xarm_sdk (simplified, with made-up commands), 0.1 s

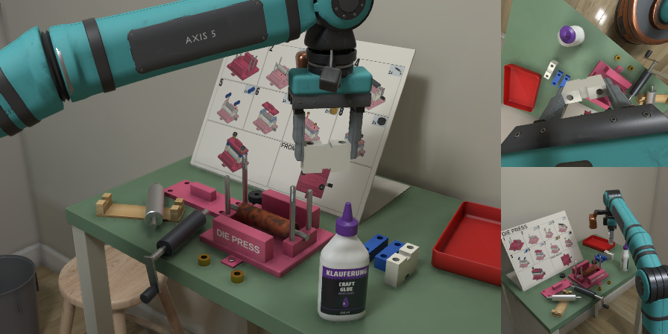R 534 -502 227, 0 1 -100, -52 85 1, 69. Camera -274 -767 578, 82 40 -41, 43 -90 -1
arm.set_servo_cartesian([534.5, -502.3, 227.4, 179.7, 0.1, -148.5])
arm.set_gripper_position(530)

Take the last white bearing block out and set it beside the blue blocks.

arm.set_servo_cartesian([581.1, -547.5, 193.4, 180.1, 0.0, -162.5])
arm.set_gripper_position(467)
